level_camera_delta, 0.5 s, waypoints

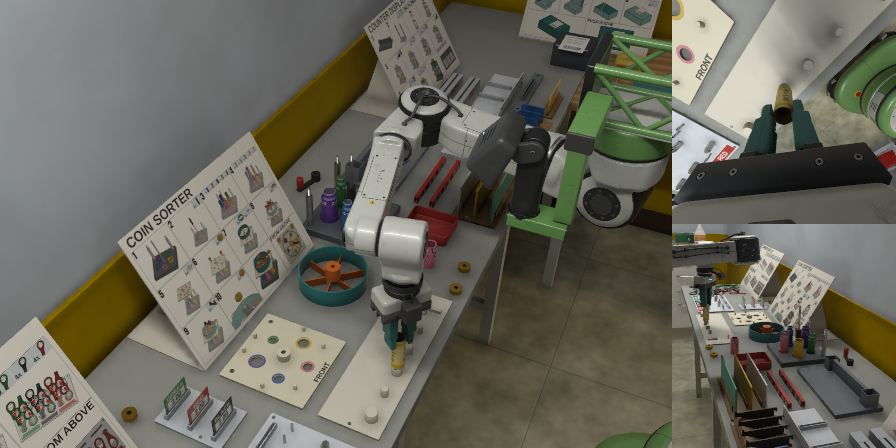R 104 995 928, 0 100 0, 91 0 42, 24. Base. Camera 1098, -1 62 78, 100 1 0

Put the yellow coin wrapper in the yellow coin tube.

R494428568500480500495 B500500500
